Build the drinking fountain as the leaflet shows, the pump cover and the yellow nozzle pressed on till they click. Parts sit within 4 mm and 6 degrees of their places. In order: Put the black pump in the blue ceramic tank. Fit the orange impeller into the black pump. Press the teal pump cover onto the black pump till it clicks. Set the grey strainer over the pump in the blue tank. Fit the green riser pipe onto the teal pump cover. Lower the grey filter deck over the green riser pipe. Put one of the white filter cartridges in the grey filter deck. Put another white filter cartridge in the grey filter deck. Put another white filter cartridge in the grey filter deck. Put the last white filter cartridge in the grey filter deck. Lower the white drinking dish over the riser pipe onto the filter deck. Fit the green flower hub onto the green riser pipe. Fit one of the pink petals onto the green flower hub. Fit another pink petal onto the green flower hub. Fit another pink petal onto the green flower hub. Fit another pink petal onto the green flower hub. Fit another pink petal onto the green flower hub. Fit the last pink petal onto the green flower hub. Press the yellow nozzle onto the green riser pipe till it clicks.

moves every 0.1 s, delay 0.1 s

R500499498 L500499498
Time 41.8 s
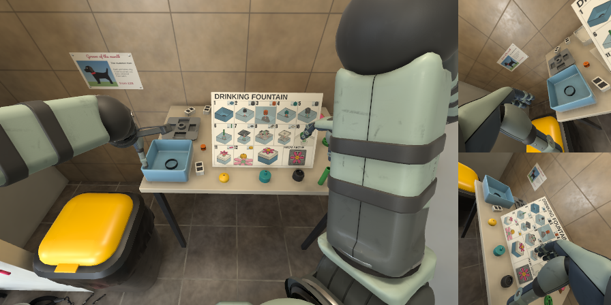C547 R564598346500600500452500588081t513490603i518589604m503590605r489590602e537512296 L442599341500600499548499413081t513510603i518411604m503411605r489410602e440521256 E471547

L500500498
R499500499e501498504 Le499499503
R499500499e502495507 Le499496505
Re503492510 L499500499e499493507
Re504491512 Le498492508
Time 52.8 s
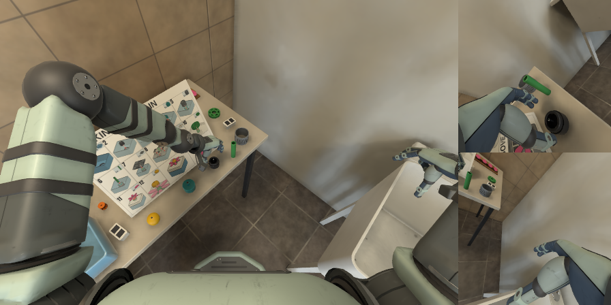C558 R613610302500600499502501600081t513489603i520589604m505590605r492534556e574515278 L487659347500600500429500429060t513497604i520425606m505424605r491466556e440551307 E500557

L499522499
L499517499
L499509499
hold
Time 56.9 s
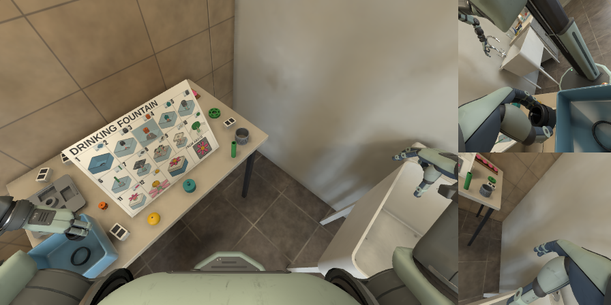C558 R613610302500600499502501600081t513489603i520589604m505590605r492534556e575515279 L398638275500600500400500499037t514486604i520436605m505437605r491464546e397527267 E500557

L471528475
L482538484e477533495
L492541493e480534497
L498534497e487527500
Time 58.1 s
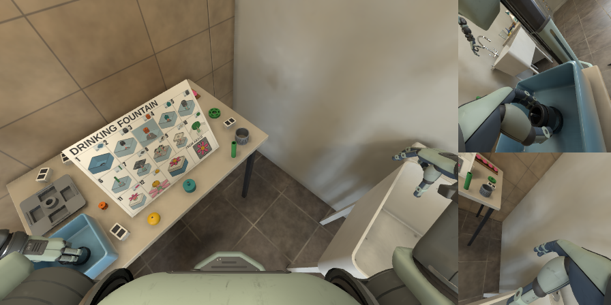C558 R613610302500600499502501600081t513489603i520589604m505590605r492534556e575515279 L384660264500600500400500501037t513487604i520437605m505437605r491464546e383548264 E500557

L502499499t502479495i499511498m500510497
Lt502478495
Li499512498
hold
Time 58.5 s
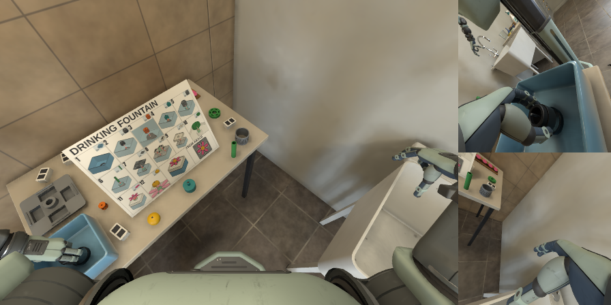C558 R613610302500600499502501600081t513489603i520589604m505590605r492534556e575515279 L385660264500600500400500501037t513486604i520437605m505437605r491464546e383548264 E500557

hold
L502506500501500500500
L504512501502500499500t502480496i498511498
L503511501502500499500
L502507500t502481496i498510498m500509498
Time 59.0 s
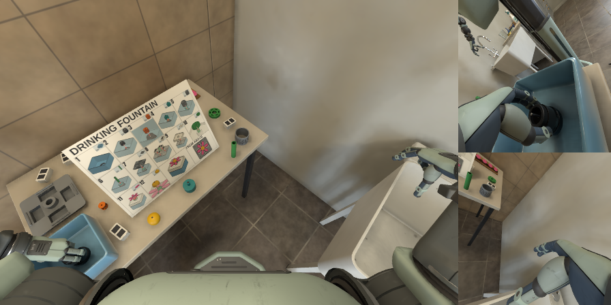C558 R613610302500600499502501600081t513489603i520589604m505590605r492534556e575515279 L385663265501600502400501501037t513486604i520437605m505437605r491464546e382550263 E500557

L502505500501500500500i499510498m500508498
L501505499t502482496
L500506498t502481496
L500507498t502480496i499511498m500510497
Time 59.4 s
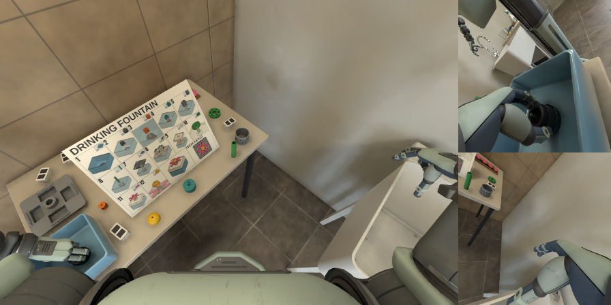C558 R613610302500600499502501600081t513489603i520589604m505590605r492534556e575515279 L386666265502600503400502501037t513486604i520436605m505437605r491464546e381553263 E500557

Lt502479496i499512498
Lt502479495
hold
hold
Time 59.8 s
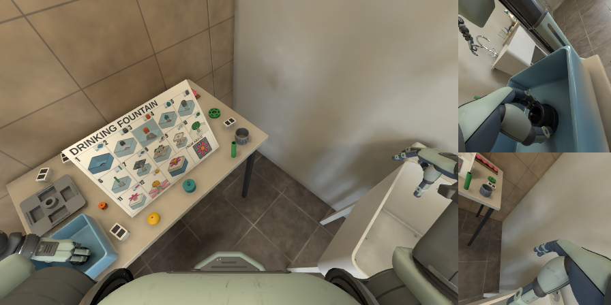C558 R613610302500600499502501600081t513489603i520589604m505590605r492534556e575515279 L386668265502600503400502501037t513486604i520436606m505437605r491464546e380554262 E500557

Lt501489498i499506499m500505499
Lt500501500i500501500m500501500
Li500499500m500499500
hold
Lt501500500i500499500m500499500
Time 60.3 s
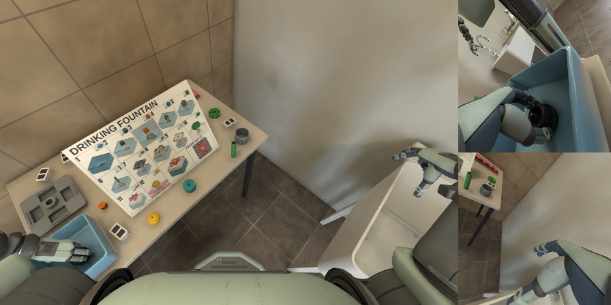C558 R613610302500600499502501600081t513489603i520589604m505590605r492534556e575515279 L386668265502600503400502501040t513488604i520435606m505436605r491464546e380554262 E500557

Lt500501500i500499500m500498500
Lt500505500i500495500m500495500
Lt500507500i500492500m500490500r500501504
Lt500505500i500494500
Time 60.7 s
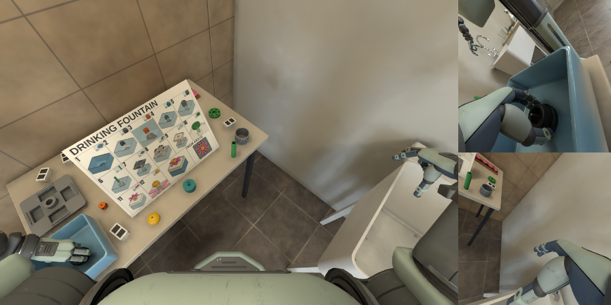C558 R613610302500600499502501600081t513489603i520589604m505590605r492534556e575515279 L386668265502600503400502501044t513489604i520433606m505433605r491464546e380555262 E500557

Lm500496500r500501504
Lr500501505
Lm500501500
L501493499r500501504
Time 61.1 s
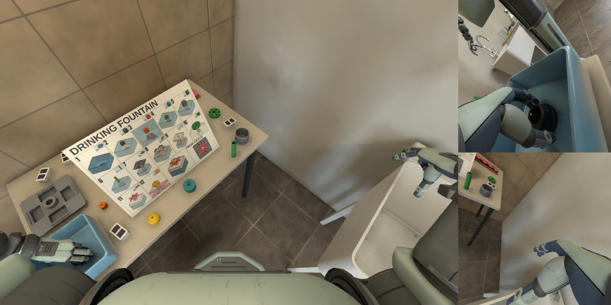C558 R613610302500600499502501600081t513489603i520589604m505590605r492534556e575515279 L386668265502600503400502501055t513494604i520427606m505426605r491465551e380555262 E500557

L501481499
L501468501499500501500
L501458504498500501500
L500458515498499501500e516467502
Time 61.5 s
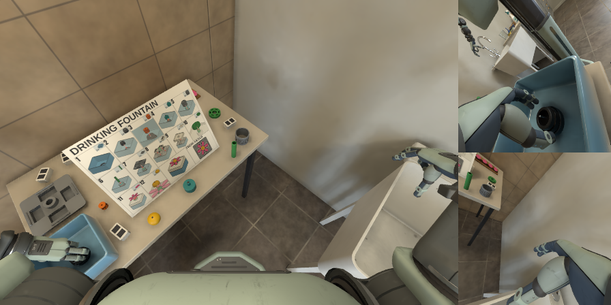C558 R613610302500600499502501600081t513489603i520589604m505590605r492534556e575515279 L386661265501600502400501501055t513494604i520427606m505427605r491466555e383548264 E500557

L498469531
L496481543499495500500
L494490550500490500500
L494499550500486500500
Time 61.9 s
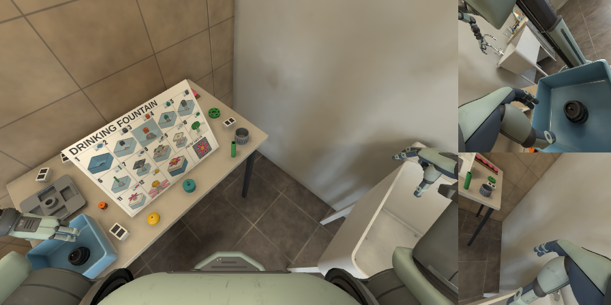C558 R613610302500600499502501600081t513489603i520589604m505590605r492534556e574515279 L385646278500600500400500497055t513494604i520427606m505427605r491466555e388537265 E500557

L496508545500484499500
L500519534501487500500
L507530523501493500500
L513530516
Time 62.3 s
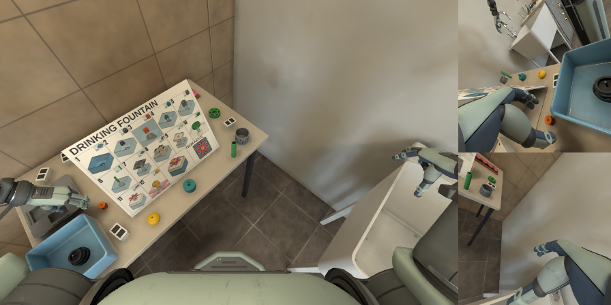C558 R613610302500600499502501600081t513489603i520589604m505590605r492534556e575515279 L384650298500600500403500477055t513494604i520427606m505427605r491466555e384545264 E500557

L515519513
L512508510
L506502504
hold
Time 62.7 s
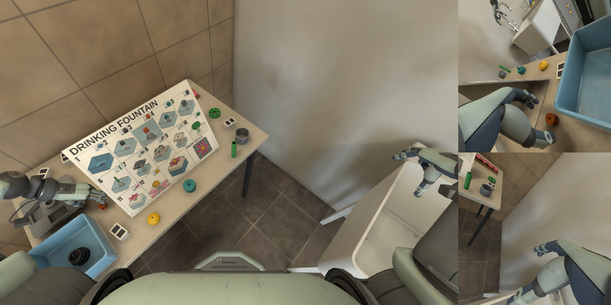C558 R613610302500600499502501600081t513489603i520589604m505590605r492534556e575515278 L389659304501600500403500475055t513494604i520427606m505427605r491466555e383552268 E500557

L501499498
hold
L501503500t500496500i500502499m500503500
L502510501500500501500t500494500i500504499m500505500
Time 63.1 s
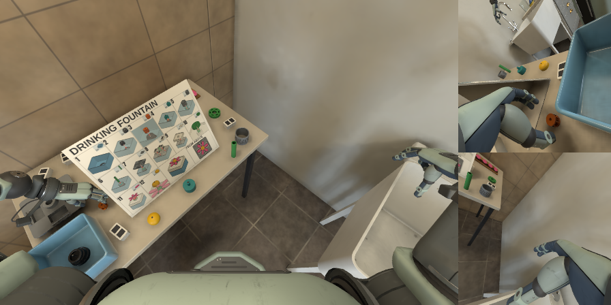C558 R613610302500600499502501600081t513489603i520589604m505590605r492534556e575515279 L389660304500600500403500475055t513494604i520427606m505427605r491466555e383553269 E500557

L502516500i500505500
L502519500500500501500t500499500i500501500m501500500
L502519500t500494500i499504500m500502500
L502516500t500499500i500502500m500501500
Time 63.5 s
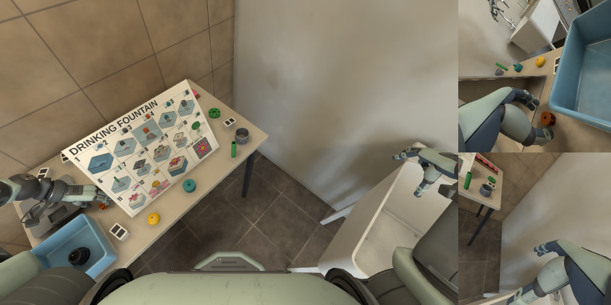C558 R613610302500600499502501600081t513489603i520589604m505590605r492534556e575515278 L390666305499600500403499475046t513489604i520432605m505431605r491466555e383558271 E500557

L501511499t500497500i500502500m500502500
Lt500501500m500502500
hold
hold
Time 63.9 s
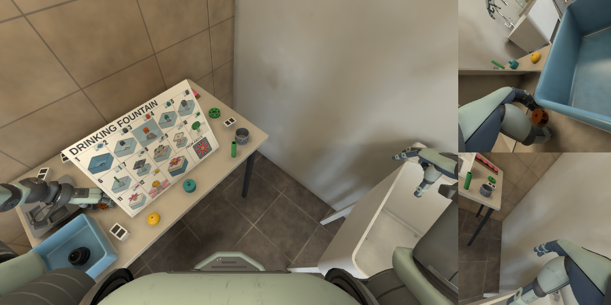C558 R613610302500600499502501600081t513489603i520589604m505590605r492534556e575515278 L390672305499600500403499475042t513487604i520434605m505432605r491466555e383562272 E500557

L501499499
hold
L501498499
L501497499
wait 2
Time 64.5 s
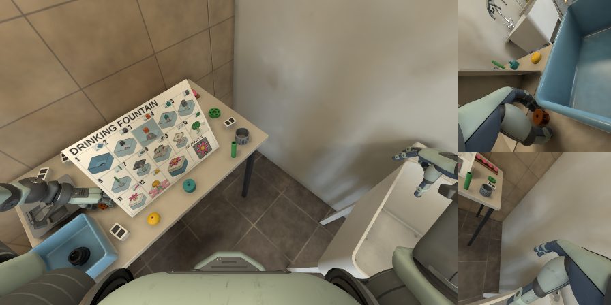C558 R613610302500600499502501600081t513489603i520589604m505590605r492534556e575515278 L390671305499600500403499475042t513488604i520434605m505433605r491466555e383562272 E500557

hold
Lt500497500i500503500m500503500
Lt500493500i500507500m500507500
Lt500490500i500510500m500510500
Lt500489500i500511500m500511500
Lt500499500i500501500m500501500
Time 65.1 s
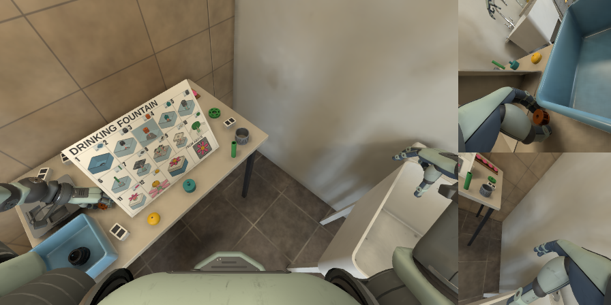C558 R613610302500600499502501600081t513489603i520589604m505590605r492534556e575515278 L390671305499600500403499475030t513482605i520440605m505439605r491466555e383562272 E500557

Lt500494498i499503499m500503499r500500499
Lt500499500i500502500m500502500r500500501
Lt500497500i500504500m500504500
Lt500503501m500499501r500500501
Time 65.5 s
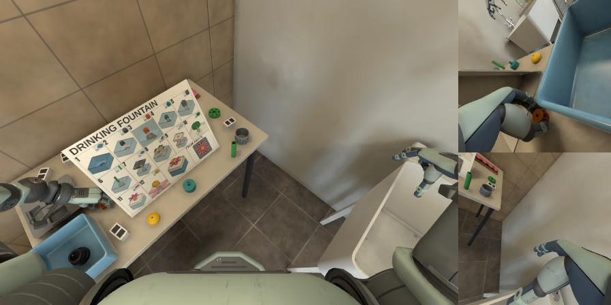C558 R613610302500600499502501600081t513489603i520589604m505590605r492534556e575515278 L390671305499600500403499475020t513477604i520445605m505444605r491466555e383562272 E500557

Lt500497500i499500500m500501500
Lt501490497i499502499m500504498r500500498
Lt501485495i499505498m500507497
L501493499t501490497m500505498r500500497e500493496
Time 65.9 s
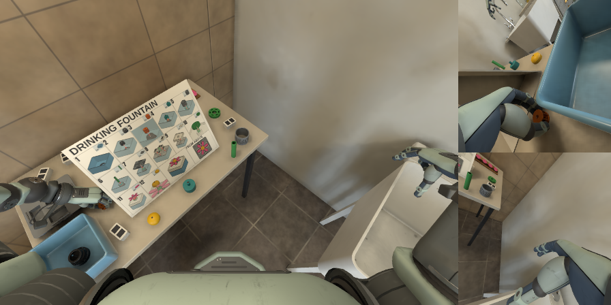C558 R613610302500600499502501600081t513489603i520589604m505590605r492534556e575515279 L390671305499600500403499475018t513476604i519446605m505445605r491466556e383562272 E500557

L501481499t500490498i500506499m500507498e499484492
L500468498r500500498e502473492
L500457496500501500500r500500498
L500452489500504500500t500488496i499506498r500500498
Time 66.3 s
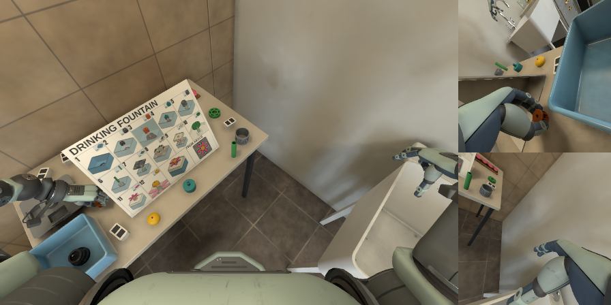C558 R613610302500600499502501600081t513489603i520589604m505590605r492534556e575515278 L390663304499600500403499475017t513475604i520447605m505446605r491466553e383555269 E500557

L499454478500507499500t501486496m499507497r500500498
L498467465500511499500t501484495i499507498m499508497r500500498
L496483453500514500500r500499498
L495494447499513500500r500499498
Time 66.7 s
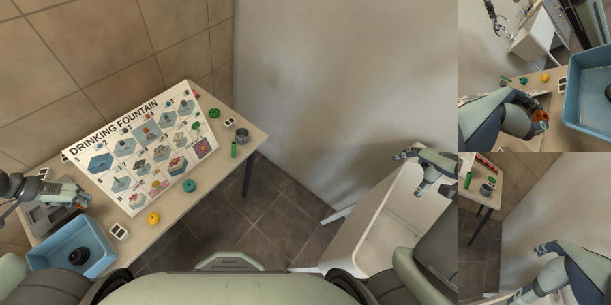C558 R613610302500600499502501600081t513489603i520589604m505590605r492534556e574515279 L389645295500600500401500485016t513475604i520448605m505446605r491466550e387538265 E500557

L495498445499509500500r500499498
L495505449500505500500e499498495
L496516457500503500500e492510496
L498523470r500499499e489517499
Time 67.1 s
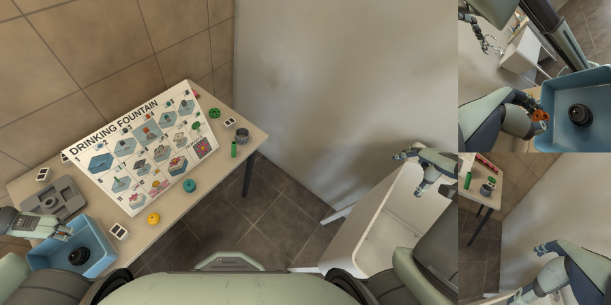C558 R613610302500600499502501600081t513489603i520589604m505590605r492534556e574515279 L387644273500600500400500499016t513475604i520448605m505446605r491465548e389534263 E500557

L499524486
L500518497
L500508499
hold
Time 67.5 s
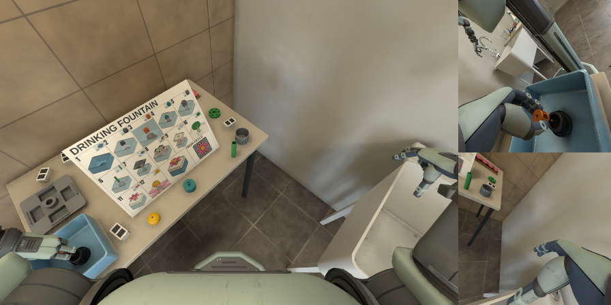C558 R613610302500600499502501600081t513489603i520589604m505590605r492534556e575515279 L386654265500600500400500500016t513475604i520448605m505446605r491464547e385542263 E500557

hold
hold
L500503499498500498500
L500506499496500497500
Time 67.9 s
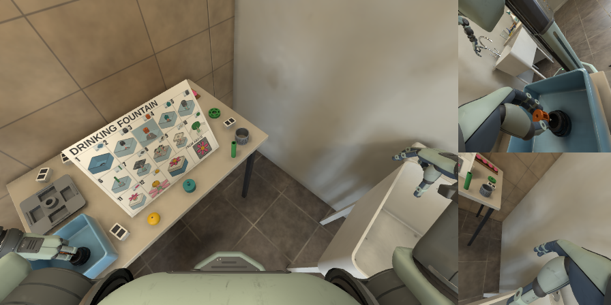C558 R613610302500600499502501600081t513489603i520589604m505590605r492534556e575515279 L386654265500600500400500500016t513475604i520448605m505446605r491464547e385542263 E500557

L500506498496500497500
L500505498497500497500
L501503499498500498500
hold
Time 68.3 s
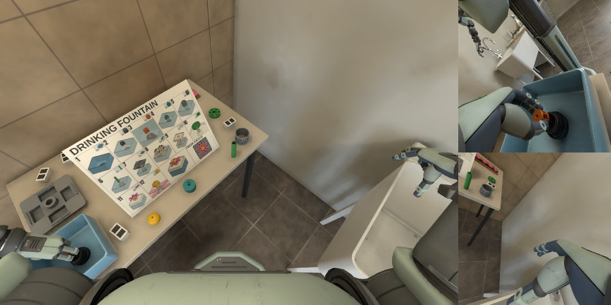C558 R613610302500600499502501600081t513489603i520589604m505590605r492534556e575515279 L386657264505600494400505500016t513475604i520448605m505446605r491464547e383546263 E500557

L501499499
hold
L500500499
L500502500
L501505500
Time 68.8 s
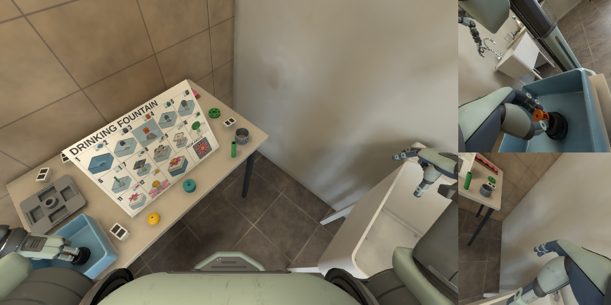C558 R613610302500600499502501600081t513489603i520589604m505590605r492534556e575515279 L386657264505600494400505500016t513475604i520448605m505446605r491464547e383547263 E500557

L501505499
L500504499
L500503499
L501503499
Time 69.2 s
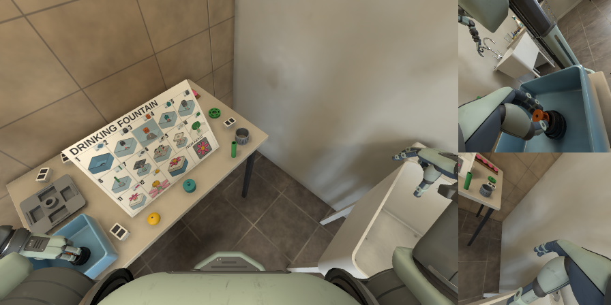C558 R613610302500600499502501600081t513489603i520589604m505590605r492534556e575515279 L386660265505600494400505500016t513475604i520448605m505446605r491464547e382549263 E500557

hold
L500502499
hold
hold
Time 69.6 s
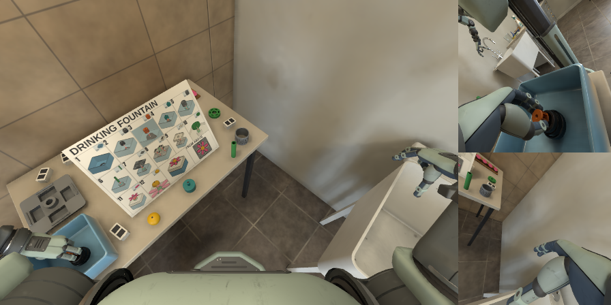C558 R613610302500600499502501600081t513489603i520589604m505590605r492534556e575515279 L386660265505600494400505500015t513475604i520448605m505446605r491464547e382549264 E500557

Lt501489497i499505498m500506498
Lt500496499i500502499m500502499
Lt500501500i500499500m500499500
hold
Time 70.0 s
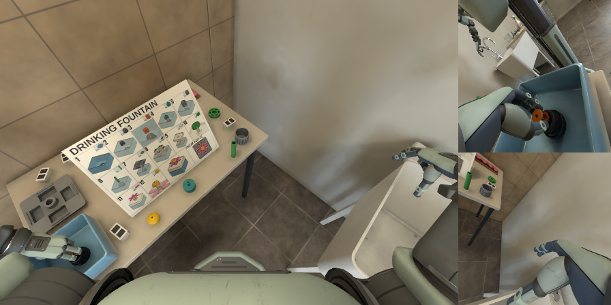C558 R613610302500600499502501600081t513489603i520589604m505590605r492534556e575515279 L386660265505600494400505500017t513476604i520448605m505446605r491464547e382549264 E500557

L500501498t500501500i500499500m500499500
Li500499500m500499500
Lt500503500i500497500m500497500
Lt500506500i500493500m500493500r500501502
Lr500501504
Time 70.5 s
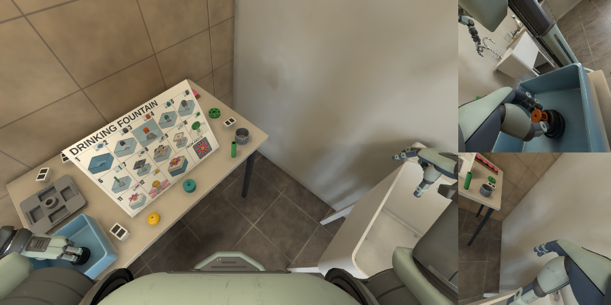C558 R613610302500600499502501600081t513489603i520589604m505590605r492534556e575515279 L386661265505600494400505500020t513477604i520446605m505443605r491464547e382549263 E500557

Lm500497500r500501504
Lr500501505
Li499499500r500501504
L500498499r500501504
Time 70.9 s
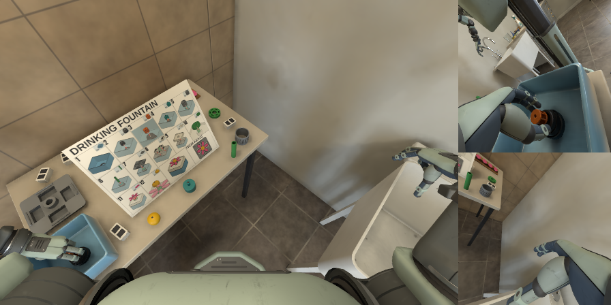C558 R613610302500600499502501600081t513489603i520589604m505590605r492534556e575515279 L386661265505600494400505500031t512482604i521439605m505438605r491465551e382549263 E500557

L498489499501500501500m501500500
L495482499502500502500
L491486500504500504500
L488494499505500505500
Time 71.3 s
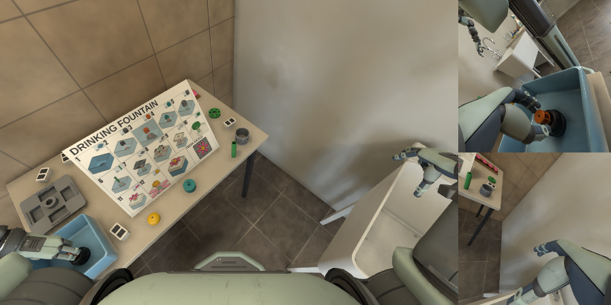C558 R613610302500600499502501600081t513489603i520589604m505590605r492534556e575515279 L385657265504600495400504500032t512483604i520439605m505438605r491466555e383546263 E500557

L491499499
L497500499
hold
hold
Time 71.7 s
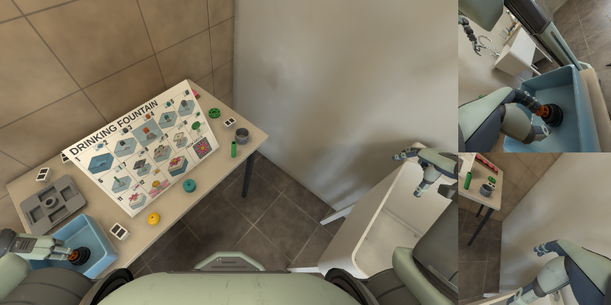C558 R613610302500600499502501600081t513489603i520589604m505590605r492534556e575515279 L381656265499600500400499500032t512483604i520439605m506438605r491466555e383544262 E500557

L501502499
L501505499
L500507499
L499509499
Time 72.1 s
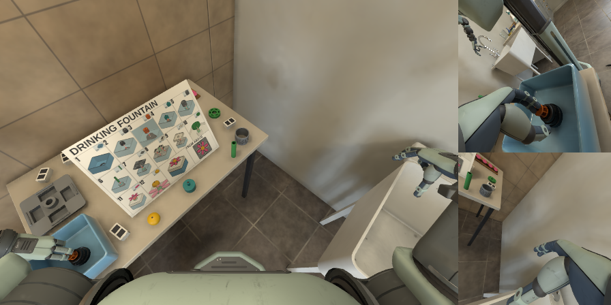C558 R613610302500600499502501600081t513489603i520589604m505590605r492534556e575515279 L381656265500600500400500500031t512483604i519439605m506439605r491466555e383545262 E500557

L499510499i501499501
L500511500501500501500i501498501
L500512500i501497501m499497501
L499513499500500501500i501496501m499497502
